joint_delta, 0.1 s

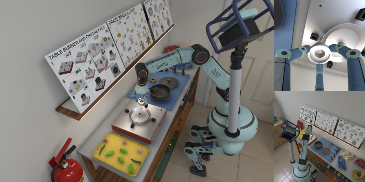R joints -34 24 73 -9 72 -43, 472 301 965, 5 -1 -100, 19 98 0, 50, tips 0 -32 145, 29 17 146, -29 17 146. Torso joints 143. Base. Camera 28 1108 1791, 40 -67 -62, -88 -46 -7

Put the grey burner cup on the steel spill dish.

R452537448495520546485t500528486i463478477m538479476 B500500500
